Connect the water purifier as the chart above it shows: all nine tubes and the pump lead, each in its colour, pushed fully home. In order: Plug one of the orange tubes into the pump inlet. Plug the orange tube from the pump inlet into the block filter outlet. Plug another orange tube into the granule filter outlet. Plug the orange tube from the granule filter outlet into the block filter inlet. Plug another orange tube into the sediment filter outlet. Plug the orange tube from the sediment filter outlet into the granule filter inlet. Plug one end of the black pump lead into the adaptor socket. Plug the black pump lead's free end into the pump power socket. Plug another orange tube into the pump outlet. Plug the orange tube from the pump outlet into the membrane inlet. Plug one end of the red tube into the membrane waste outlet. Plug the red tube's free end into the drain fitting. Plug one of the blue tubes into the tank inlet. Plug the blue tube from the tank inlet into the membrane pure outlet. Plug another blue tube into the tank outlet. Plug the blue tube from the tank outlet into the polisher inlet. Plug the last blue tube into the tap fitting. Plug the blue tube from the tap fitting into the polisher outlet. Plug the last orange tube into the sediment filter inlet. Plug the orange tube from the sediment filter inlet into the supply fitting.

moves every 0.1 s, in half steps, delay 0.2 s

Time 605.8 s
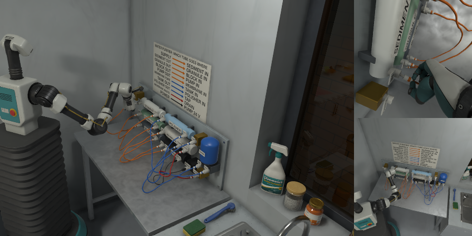C527 R432733761488543589527588461000t517537607i519553609m507545562r489543556l478542551e392730669

R502496500
hold
hold
hold
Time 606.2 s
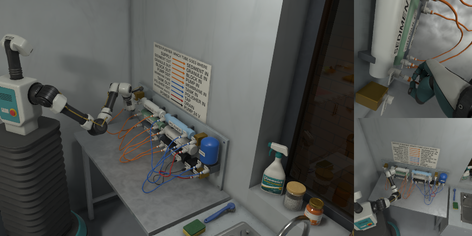C527 R432733761488543589527588461000t517537607i519553609m507545562r489543556l478542551e392730669

hold
hold
R502494500
R504490499
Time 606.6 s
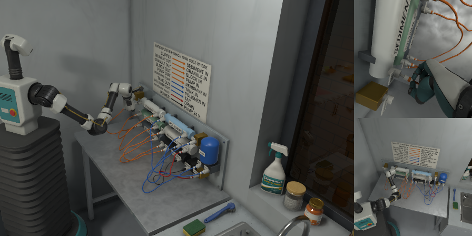C527 R432733761488543589527588461000t517537607i519553609m507545562r489543556l478542551e392730669

R505488495
R508486493
R508488492
R510488492
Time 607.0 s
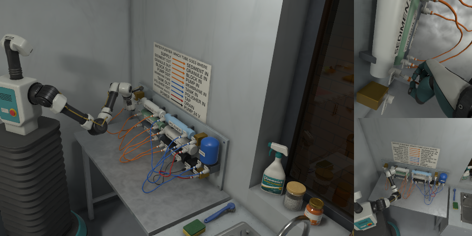C527 R433731760488543589527588461000t517537607i519553608m507545562r489543556l478542551e393729668

R509492496
R508494500
R507494506
R508492508
